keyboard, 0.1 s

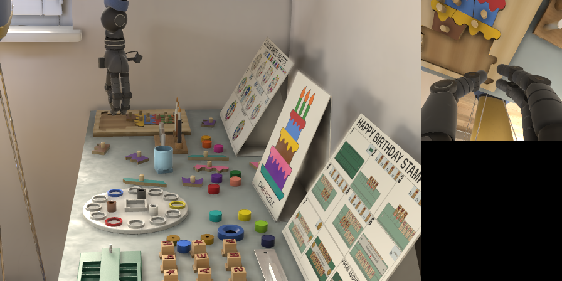R -273 565 2048, 0 100 0, 44 0 -90, 16, tips 0 -20 176, 15 18 179, -15 18 178. Camera 648, 1 31 95, 100 -2 0

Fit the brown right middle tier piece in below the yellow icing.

> a4 f1 s28 q5 x1
